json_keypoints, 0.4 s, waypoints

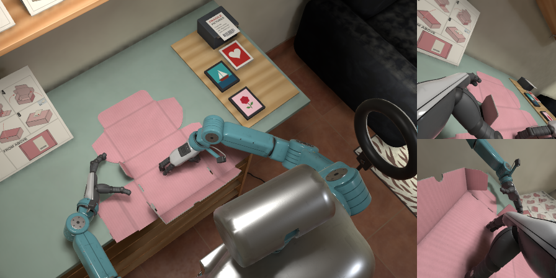R 477 -39 835, 7 1 -100, 27 96 3, 96, tips 15 -13 122, 21 105 125, 4 106 126. L 557 145 888, -5 -96 -28, -99 2 12, 96, tips 16 34 108, 21 -127 110, 4 -128 110. Base. Camera 10 235 2191, 33 -27 -90, -60 -80 3
{"right": {"points": [468.9, -40.3, 954.7, 462.0, -94.4, 833.0, 492.9, 17.3, 836.9], "thumb": [15.2, -12.7, 121.6], "index": [21.3, 104.5, 124.6], "middle": [4.4, 106.1, 125.8]}, "left": {"points": [563.6, 260.2, 922.0, 499.9, 146.2, 895.3, 615.0, 144.4, 880.8], "thumb": [15.6, 34.1, 108.4], "index": [21.0, -126.8, 110.0], "middle": [3.8, -128.4, 110.0]}, "base": [0.0, 0.0, 0.000]}

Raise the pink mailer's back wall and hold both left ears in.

{"right": {"points": [467.8, -41.3, 941.1, 460.6, -93.1, 820.4, 488.5, 11.4, 822.3], "thumb": [11.6, -6.6, 122.4], "index": [21.4, 106.2, 124.4], "middle": [6.9, 94.7, 128.0]}, "left": {"points": [543.0, 226.8, 904.5, 479.2, 112.1, 881.0, 594.2, 109.8, 866.2], "thumb": [15.5, 25.0, 115.7], "index": [21.0, -117.1, 117.4], "middle": [3.8, -119.0, 117.6]}}
